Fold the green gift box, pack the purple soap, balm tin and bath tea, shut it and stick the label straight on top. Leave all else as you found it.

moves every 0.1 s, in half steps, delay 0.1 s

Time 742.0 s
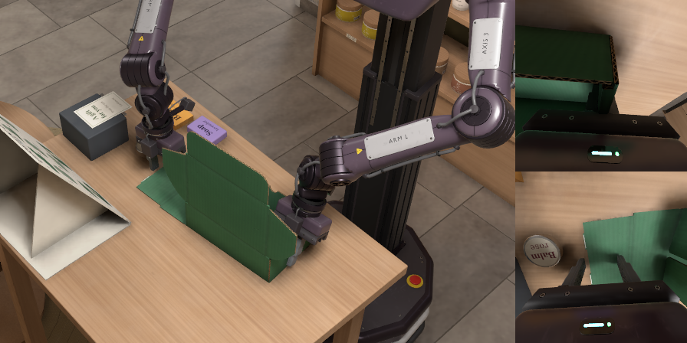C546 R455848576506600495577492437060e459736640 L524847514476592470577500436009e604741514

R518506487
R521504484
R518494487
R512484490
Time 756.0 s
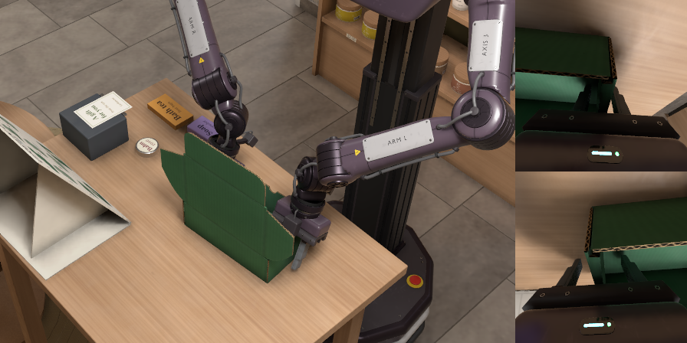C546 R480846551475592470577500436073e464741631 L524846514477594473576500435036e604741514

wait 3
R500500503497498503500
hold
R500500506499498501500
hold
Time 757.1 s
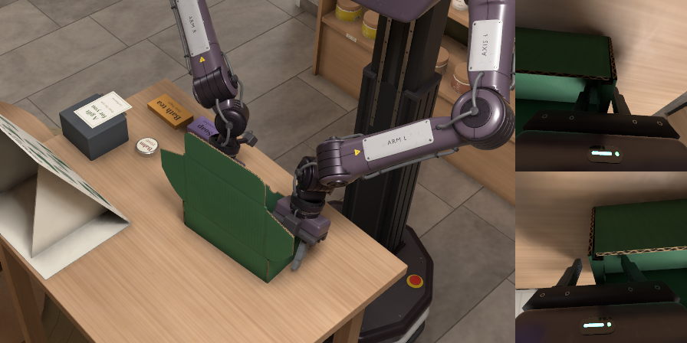C546 R479846551474591469577500436073e464741632 L524847514477593472576499436036e604741514

R499558524512502514500 L520552505483500492500
R501564525509500514500 L523560508487502490500
R494504494501500499500e500500500 L494504494501500499500e500500500
hold
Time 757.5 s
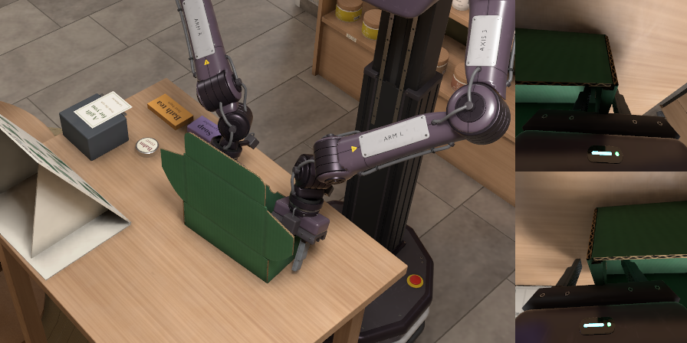C546 R479846552471592473577505436073e466743629 L524847513480592467576493435036e601742515

L494504492
R493504493499502501500
hold
hold
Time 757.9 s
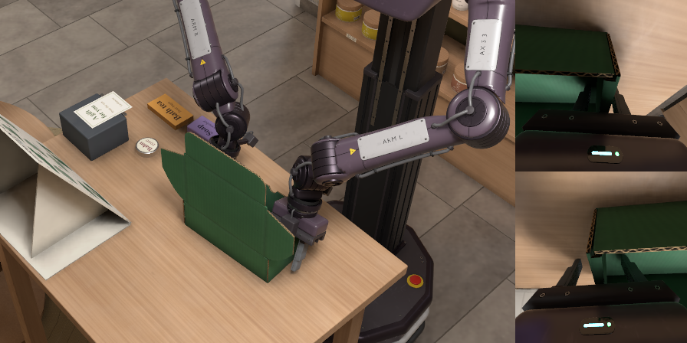C546 R479846552474593474576504436073e466743630 L524847513481593468576494436036e602743515

hold
hold
R501466501e490484504 L503464500e508482491
R501426501e479472513 L503424500e518470481
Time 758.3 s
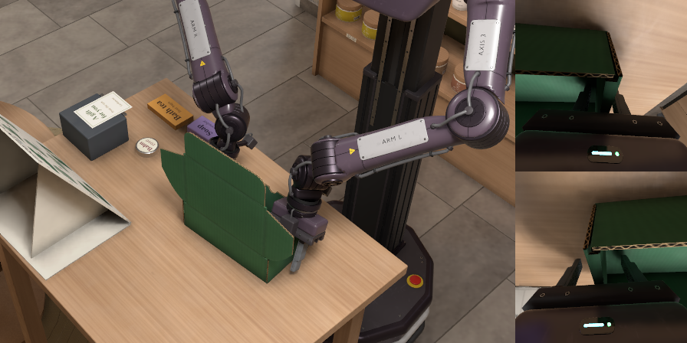C546 R478844552472592474576505436073e465742631 L524844513481592467576493436036e603741514

R499404499e478470515 L500402500e521470481
R502410510500496503500 L506404503499504501500e519472483
R501428534504474501500 L520414500498528496500
R497452564508452500500 L534432496497554489500
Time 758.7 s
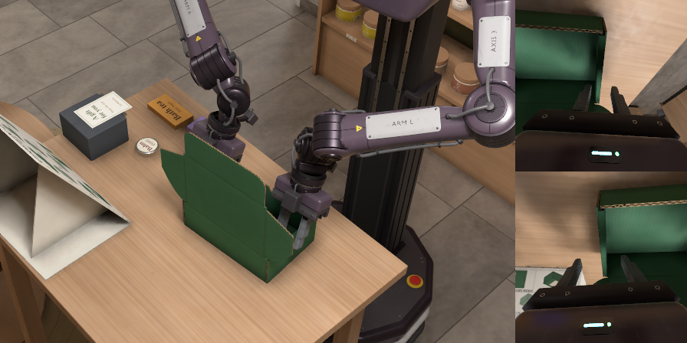C546 R478827553472592472579506439073e461737634 L524826512479592467574493433036e607736511

R497474588511436500500 L544452495497572486500
R498490600513426498500 L549468495495580485500
R498496606514422497500 L552474494495580485500
R500496608514422497500 L554476496497582483500e545448490
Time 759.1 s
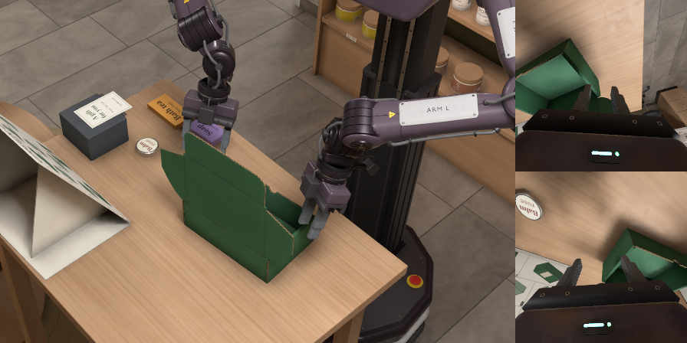C546 R478822572487595471599509486073e454726652 L534816511474594478526485405036e619725506

R500498608514422497500 L555478494497582483500
R497500608516420498500 L554478493498582484500
R496502609514420500500 L551480493498574484500
R497510605513426498500 L544482495498564487500
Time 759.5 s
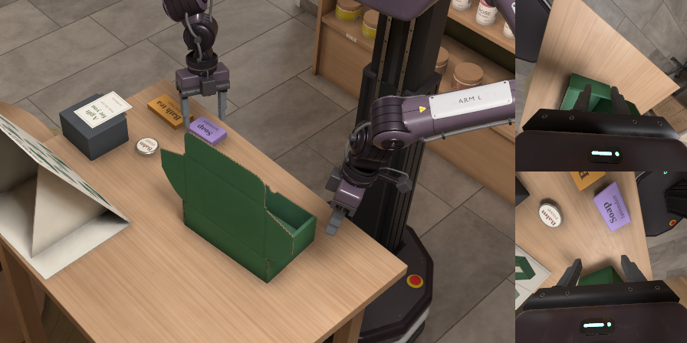C546 R477821596504598479589506545073e455715671 L546811509476597492464483408036e630715505

R499538576510446498500 L532488498497546492500
R498562542506470500500e495514482 L520492500498526496500
R499554521503486500500 L508498500500510497500
R499530507501494501500
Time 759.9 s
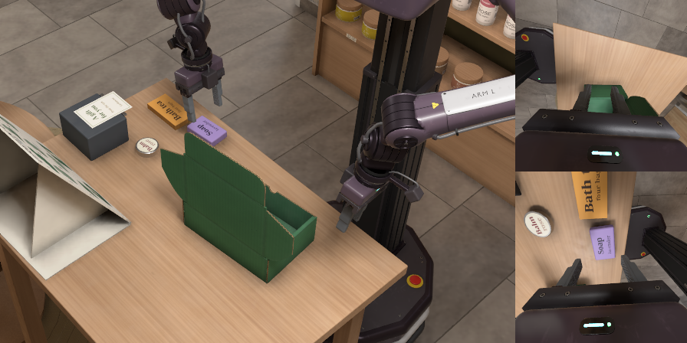C546 R477831611511599488568501573073e456713675 L552808509479598498438485423036e634711505

R503514506
R503504503500498500500
L503498503
R501498501
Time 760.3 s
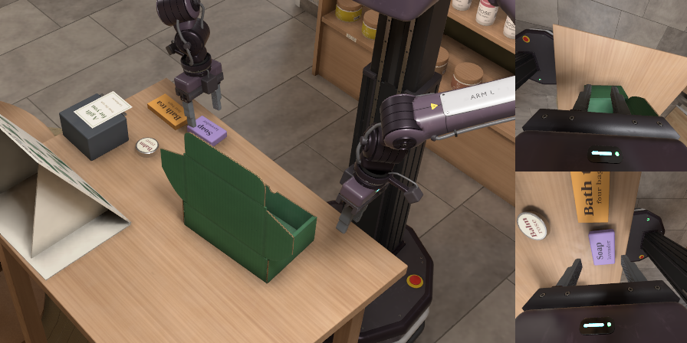C546 R477834611512599489566501575073e456715674 L552808509480598497438485423036e634711505

hold
hold
hold
hold
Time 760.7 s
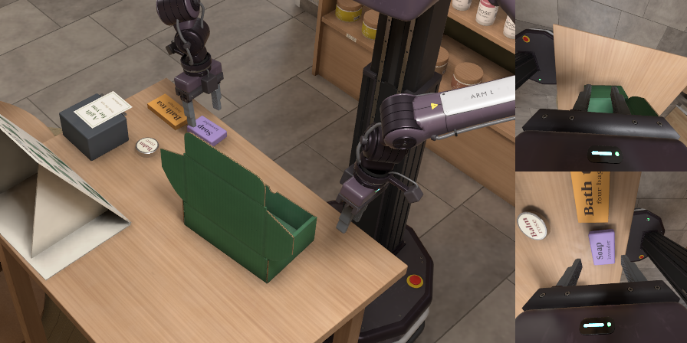C546 R476834611512599489566501575073e456714674 L552808509480598497438485423036e634711505

L503500500
R503498500
hold
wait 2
R503522506503500503500
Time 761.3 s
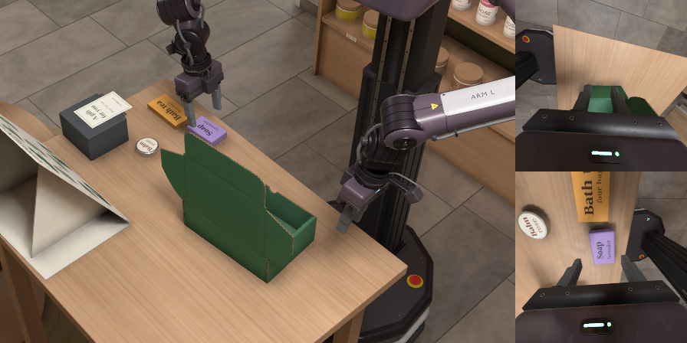C546 R477833611512599489566501575073e456714674 L552808508480598497438485423036e634711505

R504546510504498504500
R506552508
R503546503
R503536503
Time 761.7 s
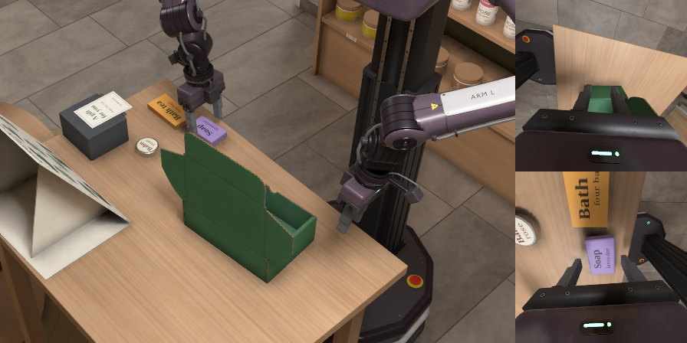C546 R477843612510599491566500575073e455719670 L552809508480598497438485423036e634711505

R503524503
hold
R501502501
hold
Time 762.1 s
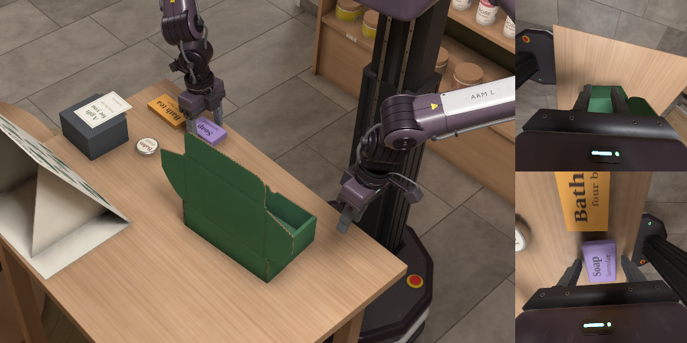C546 R477847612510599491566500575073e456722667 L552808509480598497438485423036e634711505

hold
R501498501500500500470
hold
hold
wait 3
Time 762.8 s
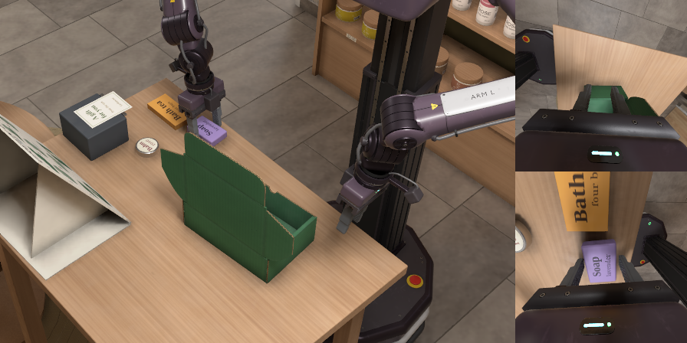C546 R477847612510599491566500575058e456722667 L552809508480598497438485423036e634711505

hold
hold
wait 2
R500458500
R500416500
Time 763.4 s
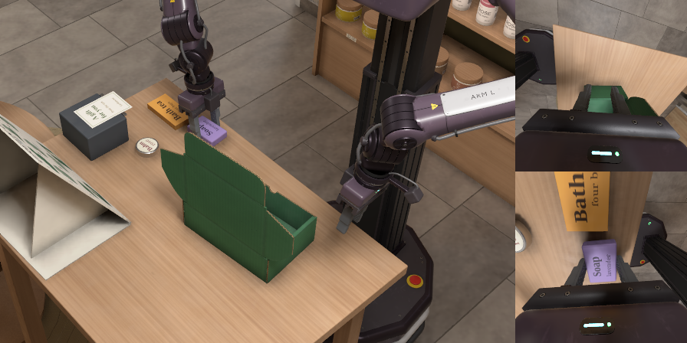C546 R477846612510599491566500575054e456722667 L552809508480598497438485423036e634711505

R503400491500506500500
R508406477500514500500 L504498501
R510430443500534500500e490488476
R516456410501554499500
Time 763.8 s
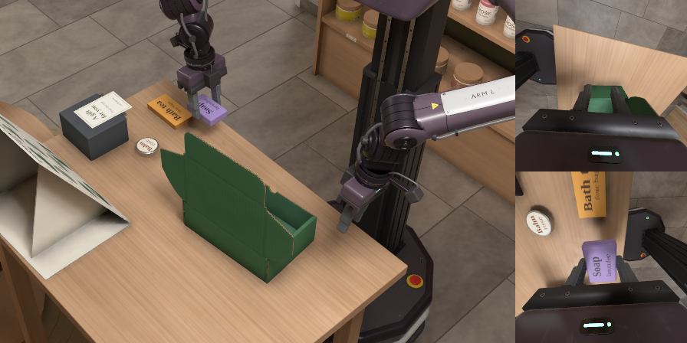C546 R478826608509599490572501569054e456713675 L552808509480598497438485423036e634711505

R520478392501564499500
R518492388500568500500
R521494388500570500500
R521494391500570500500
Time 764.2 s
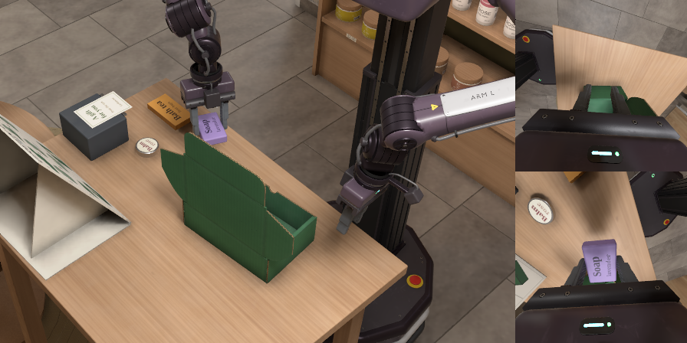C546 R481822584504599487596500527054e452719658 L552809508480598498438485423036e634711505

R521494391499572501500
R521494391499572501500e525530386
R520494392500570500500
R519496393500568500500
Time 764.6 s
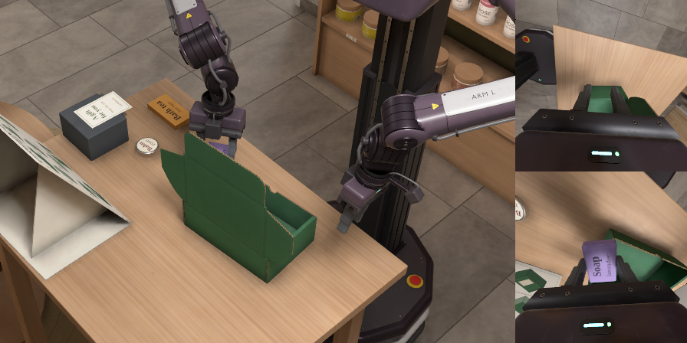C546 R486821556495599487594500467054e458728628 L552808508480598497438485423036e634711505

R517510406500562500500
R515526426499550501500
R508550460499528501500
R503570491
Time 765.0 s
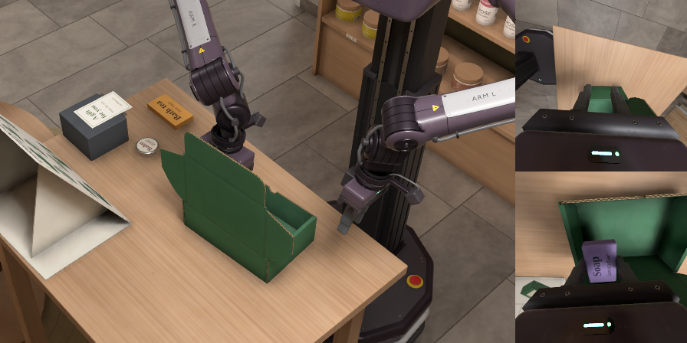C546 R489825540491599490577501436054e466733614 L552809508480598498438485423036e634711505

R497580506e524526492
R496576507e524522490
R497552506
R500528503
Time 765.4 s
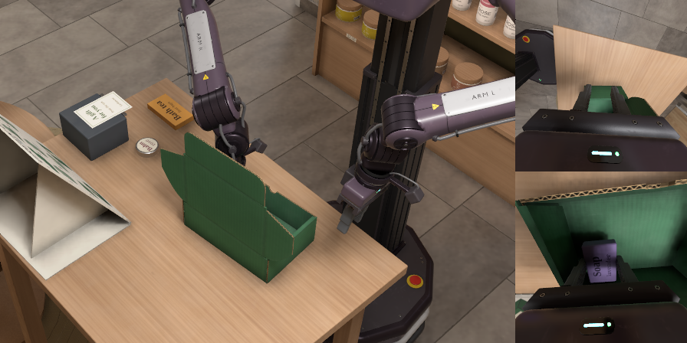C546 R489843540491599490576501435054e474740610 L552809508480598497438485423036e634711505

R500518503
R500516506
hold
R499500504
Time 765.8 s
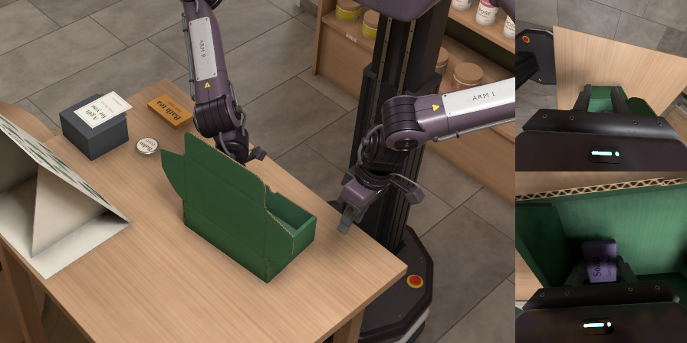C546 R489846540491599490576500435054e475741610 L552809508480598497438485423036e635711505

hold
hold
R500500503500500500517
hold
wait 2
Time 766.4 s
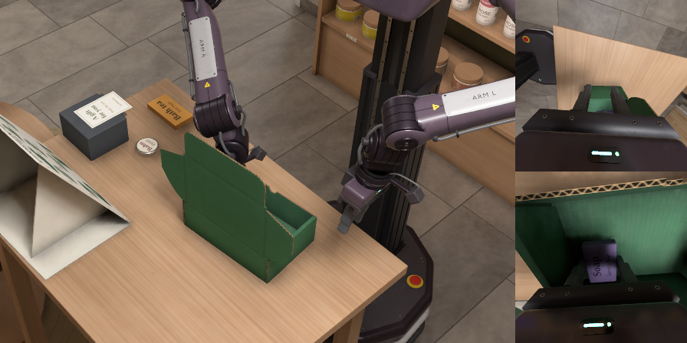C546 R489846540491599490576500435054e475741610 L552809508480598498438485423036e634711505

hold
hold
R500490503
R500456503
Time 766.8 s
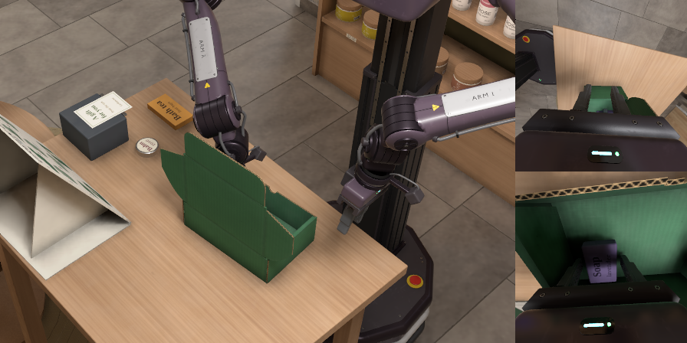C546 R489846540491599490576500435071e475741610 L552809508480598498438485423036e634711505

R500420503
R500404503e470464505
R495408509e470462505
R473432535500488500500
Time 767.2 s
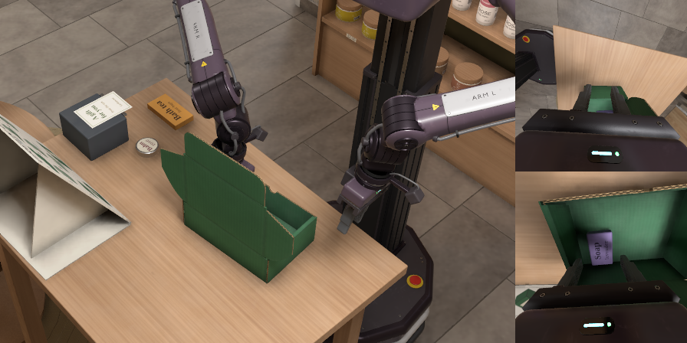C546 R489827540491599489576500435071e468734613 L552809508480598498438485423036e634711505

R448458566501474499500
R430480588501468499500
R423492595500464500500
R423496598500462500500
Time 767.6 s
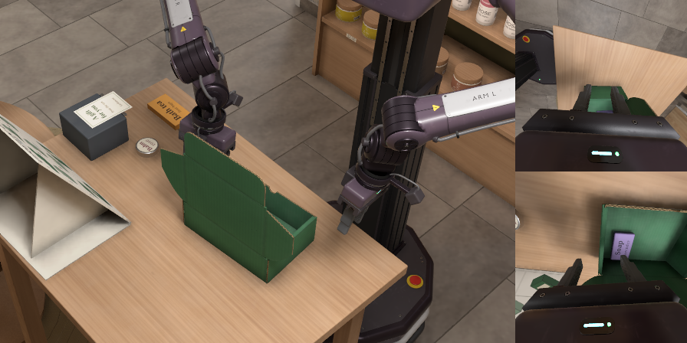C546 R477822555493599488587500451071e459729626 L552809508480598498438485423036e634711505

R426496595500464500500e473462595
R426498595500464500500e481458590
R425496594500464500500
R423498595500462500500
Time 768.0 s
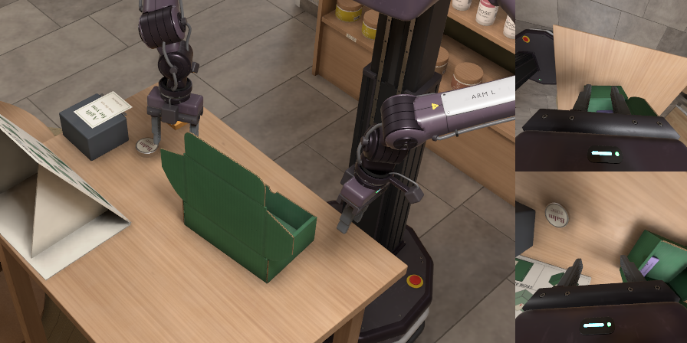C546 R460821576497599487598500478071e452721649 L552808508480598497438485423036e634711505

R429500592500464500500
R441516576500470500500
R458530556500478500500
R474526536500486500500
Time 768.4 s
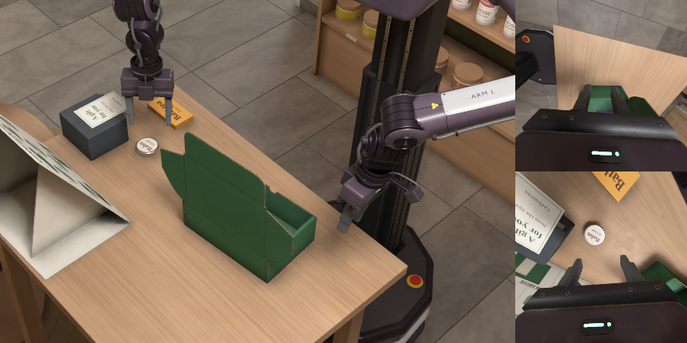C546 R446823594500599486600500503071e453715666 L552808509480598497438485423036e634711505

R485514519500492500500
R495506509
hold
hold
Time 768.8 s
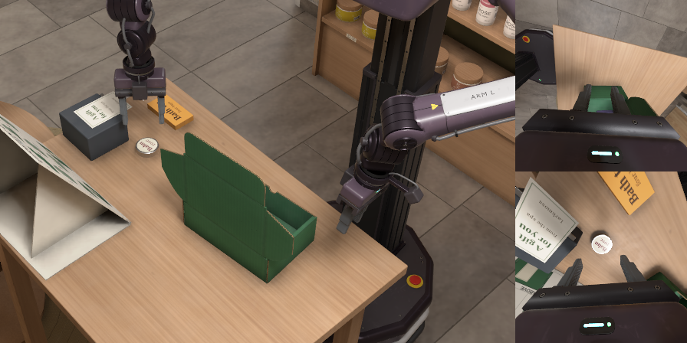C546 R442827597501599486600500508071e454715668 L552808508480598497438485423036e634711505

hold
hold
R504524501
R504550501
R504558501
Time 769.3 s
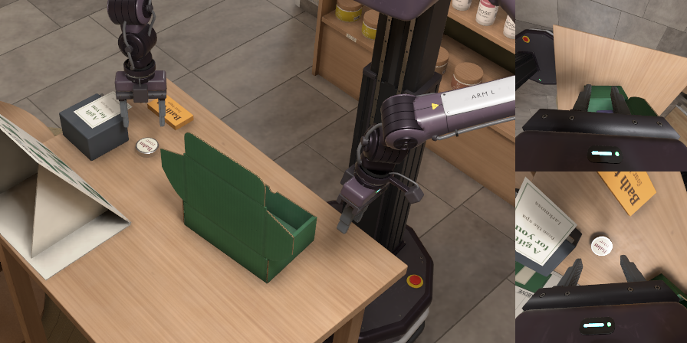C546 R443831598501599486600500508071e454716667 L552808508480598497438485423036e634711505

R504554501e501524470
R504552501
R501546501
R503534503
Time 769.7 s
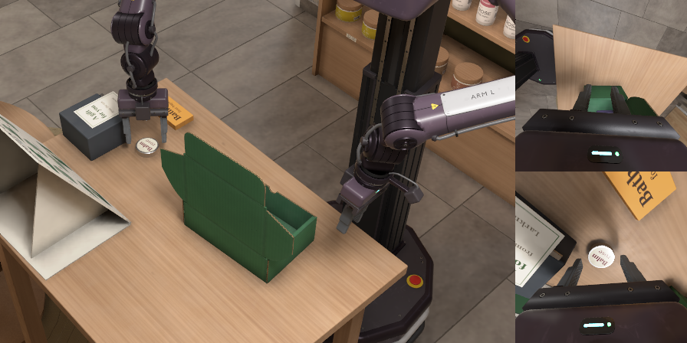C546 R443843597501599486600500508071e454722661 L552808508480598497438485423036e634711505

R503522503
R501510501
hold
hold
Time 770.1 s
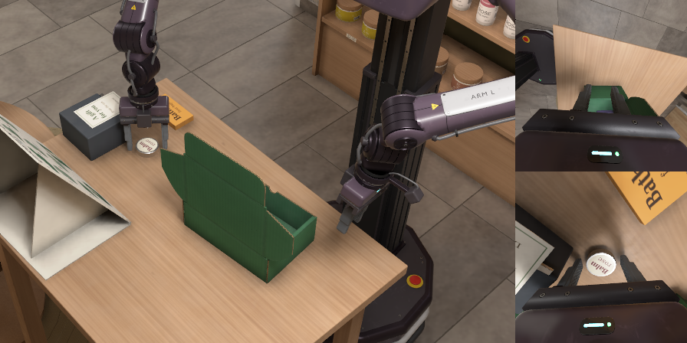C546 R443847598501599486600500508071e455725659 L552808508480598497438485423036e634711505

R501498501500500500470
hold
hold
hold
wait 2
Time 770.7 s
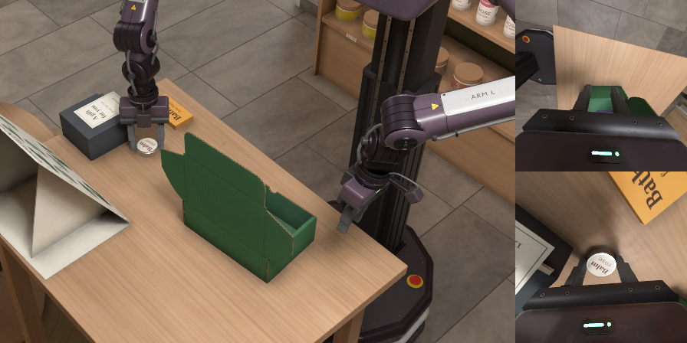C546 R443847598501599486600500508054e455725659 L552808508480598497438485423036e634711505

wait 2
R501452501
R504406498
R514390491500504500500
R532400478500510500500
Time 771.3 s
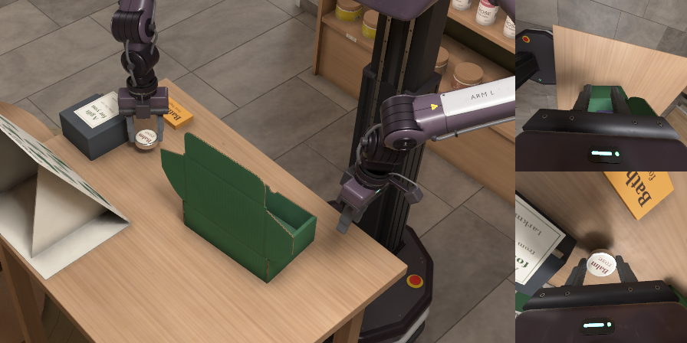C546 R443838597501599486600500508054e454720664 L552809508480598497438485423036e634711505

R558432453501520501500e492488482
R583466430503528500500e490510446
R594486418501530499500e494528428
R598494417500532500500e499536419
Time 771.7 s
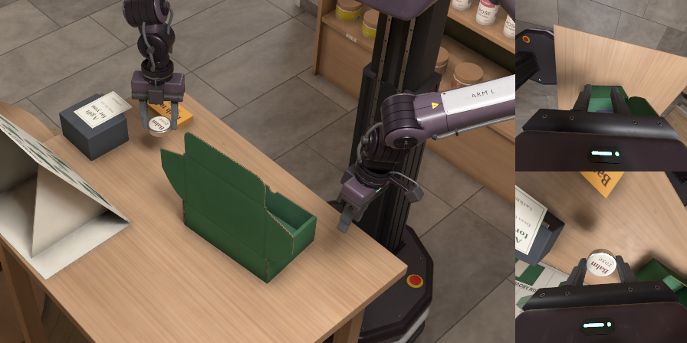C546 R455823588499599487600500493054e453717662 L552808509480598497438485423036e634711505

R598496420500534500500e506538409
R599494423500532500500e515540403
R597494424500532500500e523538398
R597496424500534500500e533536393
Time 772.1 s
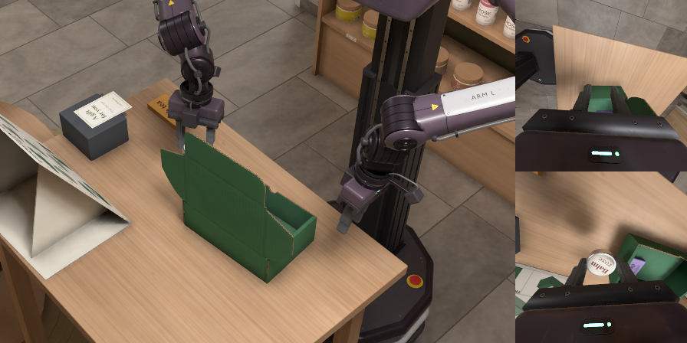C546 R476822569496599488595500469054e454725643 L552808508480598497438485423036e634711505

R596496423499534501500
R596496423499532501500
R591502424500530500500
R582514434500528500500
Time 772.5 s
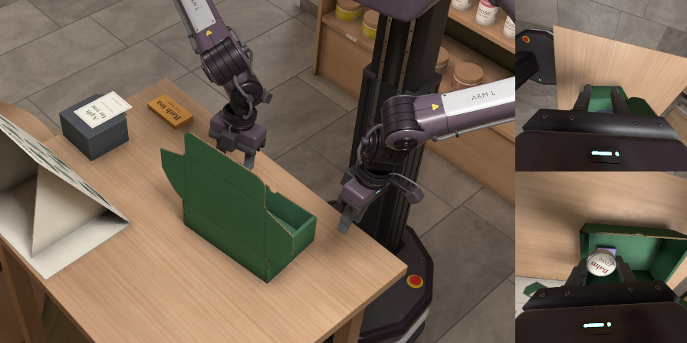C546 R497821551492599489584500446054e463733619 L552809508480598497438485423036e634711505

R551544463499518499500
R518574490e532524484
R500588503e524524495
R494582506e524524498
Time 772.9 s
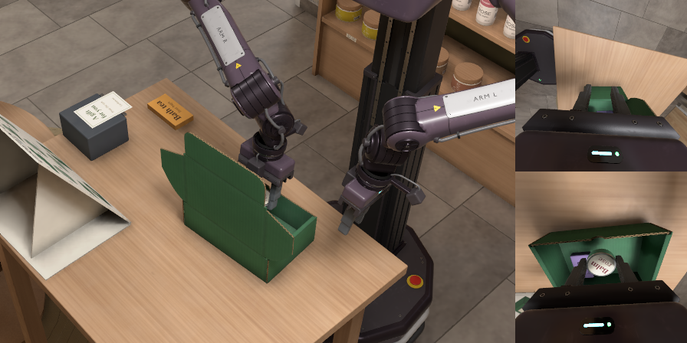C546 R510831541491599490576501435054e475739607 L552809508480598498438485423036e634711505

R497558506e518518498
R497532503
R500520503
R499516504
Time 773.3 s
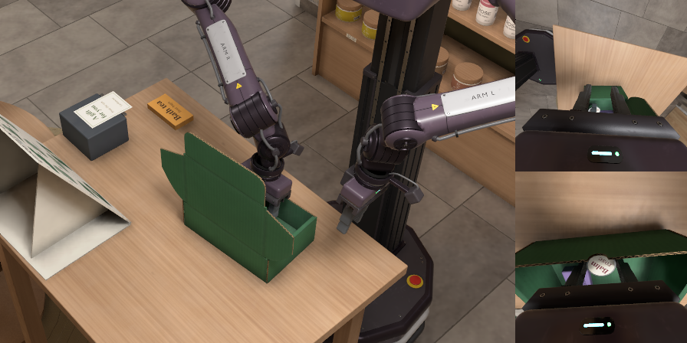C546 R509844542491599490576500435054e479743607 L552809508480598497438485423036e634711505

R499508504
R499502504
hold
hold
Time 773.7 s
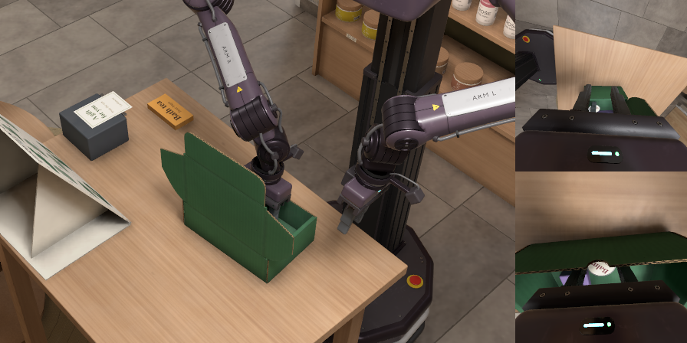C546 R509847542491599489576500435054e480744607 L552809508480598497438485423036e634711505

R499500504501500501522
hold
hold
hold
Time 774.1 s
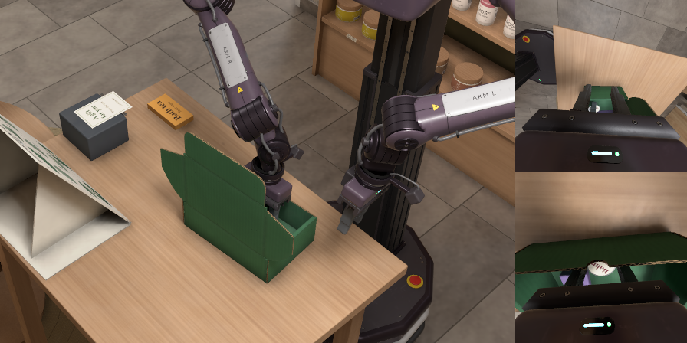C546 R509847542491599490576500435056e480744607 L552809508480598498438485423036e634711505

hold
R501498501
R501492501
R500458503
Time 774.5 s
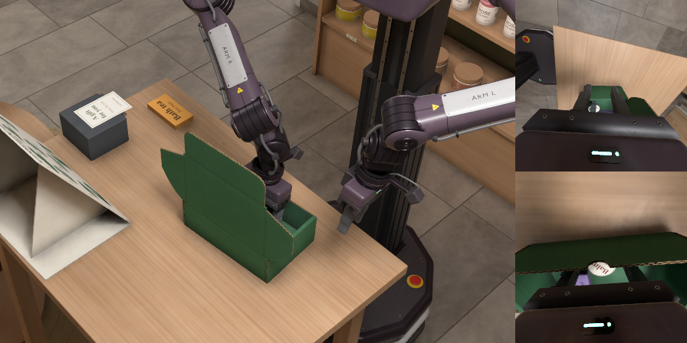C546 R509847542491599490576501435076e480744607 L552809508480598498438485423036e634711505

R499422501
R499408501e473470499
R497410509500498500500e472468501
R481428532500486500500e458470524
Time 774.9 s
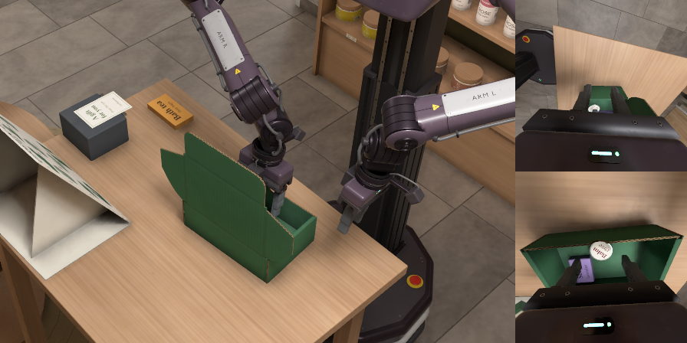C546 R509831542491599490577500436076e476740608 L552809508480598498438485423036e634711505

R462452560500472500500e443470554
R447476585500462500500
R437490598500456500500
R436496602501452499500
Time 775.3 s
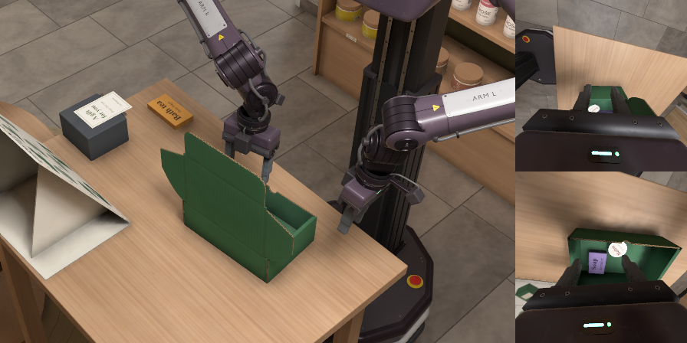C546 R500822556493599488589500455076e464733620 L552809508480598498438485423036e634711505

R439498602501452499500
R439498599500452500500
R439498599500452500500e477452608
R439498602500452500500e487446606
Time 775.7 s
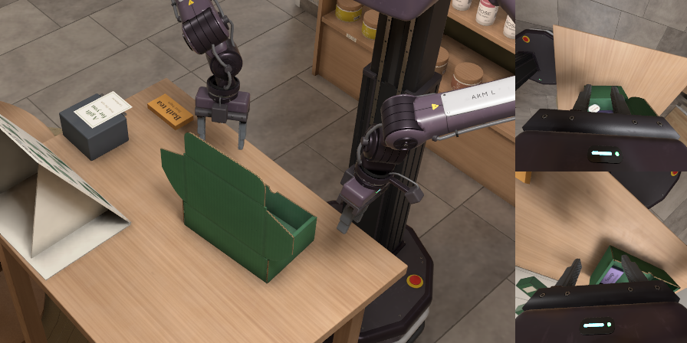C546 R486821578499599486600500490076e454726645 L552809508480598497438485423036e634711505

R439498599500452500500
R437498601500452500500
R439498602500452500500
R439498602500452500500
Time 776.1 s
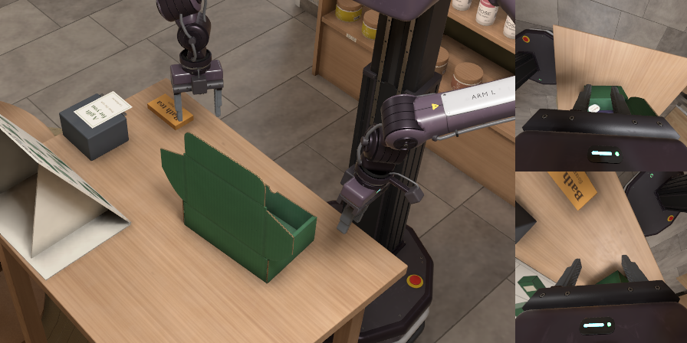C546 R472821600504599487596500526076e454714669 L552808508480598497438485423036e634711505

R440498601500452500500
R439502599500452500500
R443510595500454500500
R461538567500468500500
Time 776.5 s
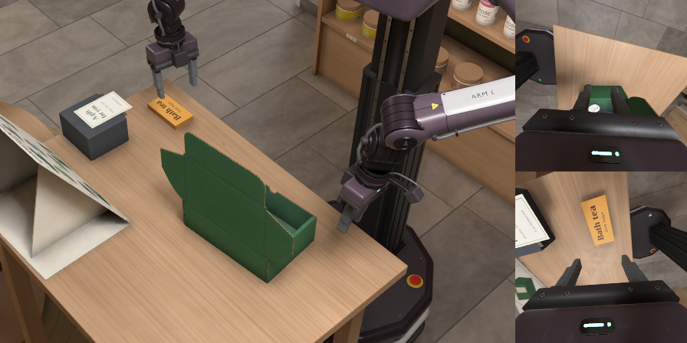C546 R458821622508599489581500559076e460706686 L552808508480598497438485423036e634711505

R480562536499482501500
R492554514
R497530506501496501500
R502510504
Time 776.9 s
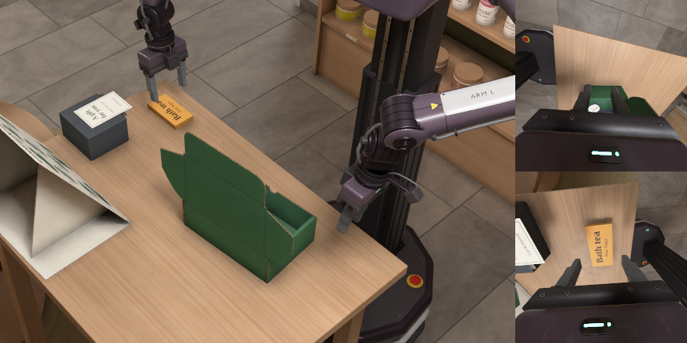C546 R454832630510599490573500569076e460707686 L552808508480598497438485423036e634711505

hold
hold
hold
hold
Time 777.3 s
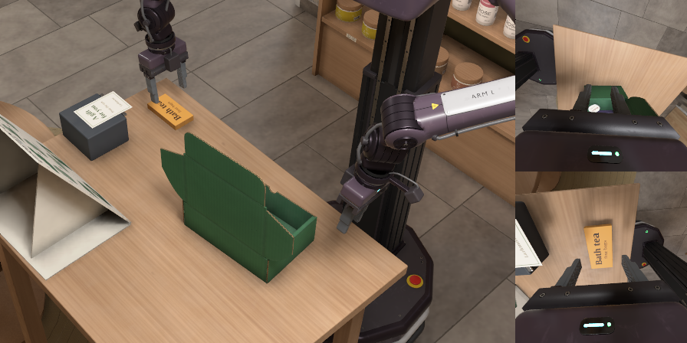C546 R454833630509599490572500569076e460708685 L552808509480598497438485423036e634711505

hold
hold
R501524499
R501548499
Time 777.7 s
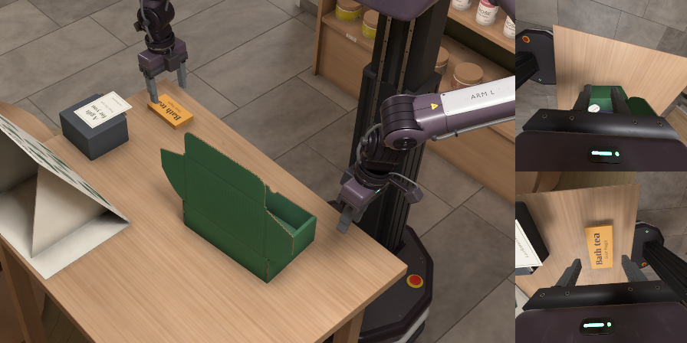C546 R454835630509599490572500569076e459709684 L552808508480598497438485423036e634711505

R501554499e488528466
R500548500e489524468
R500534500e492520473
R504522501
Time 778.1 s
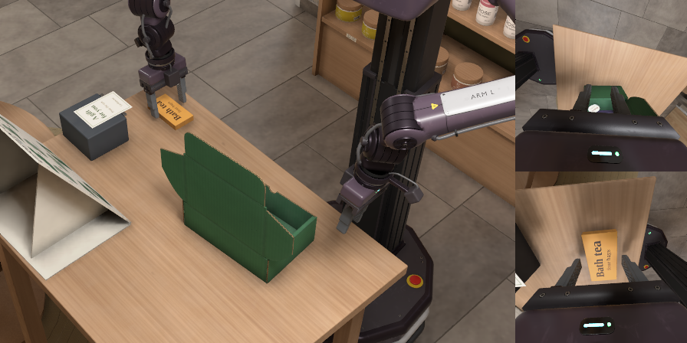C546 R453846629510599490572500569076e457715678 L552808508480598497438485423036e634711505

R504510501
hold
hold
hold
R501498501500500500470
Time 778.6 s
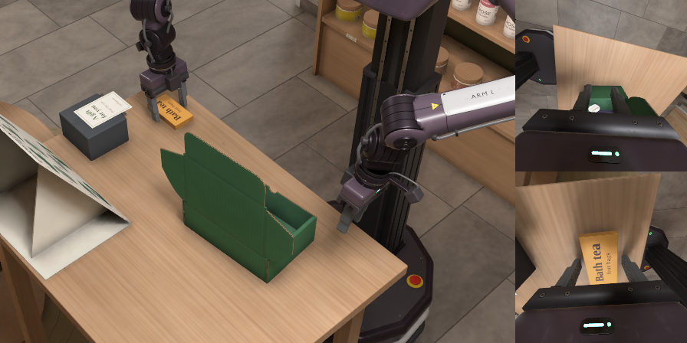C546 R454847629509599490572500569076e457715677 L552808508480598497438485423036e634711505

hold
hold
hold
hold
hold
